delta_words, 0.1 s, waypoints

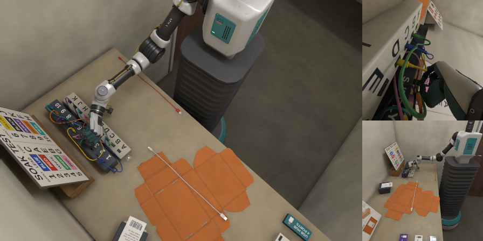R -318 1122 367, -71 32 -63, 62 -15 -77, 0, tips 16 39 107, 20 52 108, 7 45 63, -11 43 57, -22 42 52. Base. Camera 2041, 10 91 40, 99 -11 0

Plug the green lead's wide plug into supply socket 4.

R tipaway 0 open 1t501497499i498506499m499499510r501498508l501498507 B500500500
